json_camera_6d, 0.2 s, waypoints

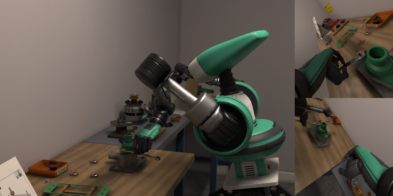R 62 65 1911, -1 99 15, -98 3 -22, 14, tips 15 26 124, 16 67 125, 7 43 74, -10 40 66, -21 39 60. L -28 226 1626, -15 98 12, 58 -1 82, 3, tips 18 -33 107, 19 -56 109, 7 -45 62, -10 -43 56, -22 -42 51. Base. Camera 575, 1 -99 -17
{"right": {"position": [0.062, 0.065, 1.911], "rotation": [0.218, 0.148, -0.965, -0.976, 0.026, -0.217], "gripper": 0.014, "thumb": [0.015, 0.026, 0.124], "index": [0.016, 0.067, 0.125], "middle": [0.007, 0.043, 0.074], "ring": [-0.010, 0.040, 0.066], "little": [-0.021, 0.039, 0.060]}, "left": {"position": [-0.028, 0.226, 1.626], "rotation": [-0.803, -0.192, 0.564, 0.577, -0.012, 0.817], "gripper": 0.003, "thumb": [0.018, -0.033, 0.107], "index": [0.019, -0.056, 0.109], "middle": [0.007, -0.045, 0.062], "ring": [-0.010, -0.043, 0.056], "little": [-0.022, -0.042, 0.051]}, "base": [0.000, 0.000, 0.000]}

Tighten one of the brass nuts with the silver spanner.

{"right": {"position": [0.062, 0.065, 1.911], "rotation": [0.218, 0.148, -0.965, -0.976, 0.026, -0.217], "gripper": 0.014, "thumb": [0.014, 0.026, 0.124], "index": [0.015, 0.067, 0.125], "middle": [0.007, 0.043, 0.074], "ring": [-0.010, 0.040, 0.066], "little": [-0.021, 0.040, 0.060]}, "left": {"position": [-0.032, 0.225, 1.627], "rotation": [-0.803, -0.192, 0.564, 0.577, -0.012, 0.817], "gripper": 0.000, "thumb": [0.018, -0.038, 0.104], "index": [0.020, -0.049, 0.104], "middle": [0.007, -0.045, 0.063], "ring": [-0.011, -0.043, 0.055], "little": [-0.021, -0.041, 0.052]}, "base": [0.000, 0.000, 0.000]}
